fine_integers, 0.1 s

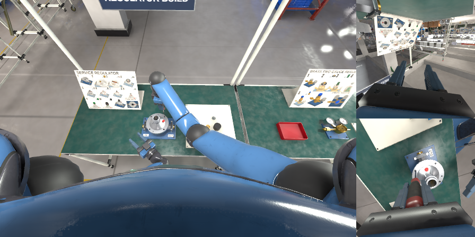R 534 106 238, 0 0 -100, -99 17 0, 30. L 346 258 176, 65 76 3, -75 63 22, 49. Base. Camera 93 1 942, 45 1 -89, 2 -100 0
53352,10604,23818,20249,-23973,-44,2987,34647,25753,17567,-5116,15198,8562,4852,0,0,0

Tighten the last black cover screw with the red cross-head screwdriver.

53269,10613,23887,25281,-18579,-31,79,34642,25752,17566,-5115,15197,8562,4852,-1,-2,0
